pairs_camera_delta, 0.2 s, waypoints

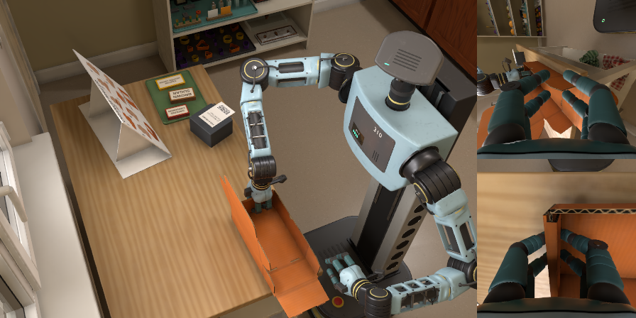R 62 152 1755, -5 57 82, 42 76 -50, 3, tips 18 -8 130, 19 11 130, -19 11 130, -19 -8 131. L 283 310 1551, -33 -27 90, 20 92 35, 18, tips 18 17 131, 19 -17 131, -19 -17 131, -19 17 131. Base. Camera 1477, 1 -63 -77

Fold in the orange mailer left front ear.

R: position x=-11 y=-5 z=+4 rotation rx=+1.0 ry=-1.2 rz=-0.9 grip=-3 thumb thumb_x=+0 thumb_y=+22 thumb_z=-13 index index_x=+0 index_y=-33 index_z=-20 middle middle_x=+0 middle_y=-32 middle_z=-20 ring ring_x=+0 ring_y=+31 ring_z=-21 | L: position x=+0 y=-13 z=+10 rotation rx=+0.1 ry=-1.7 rz=-2.2 grip=+1 thumb thumb_x=+0 thumb_y=+0 thumb_z=+0 index index_x=+0 index_y=+0 index_z=+0 middle middle_x=+0 middle_y=+0 middle_z=+0 ring ring_x=+0 ring_y=-1 ring_z=+0 | base forward=+0 left=+0 turn_left=+0.0
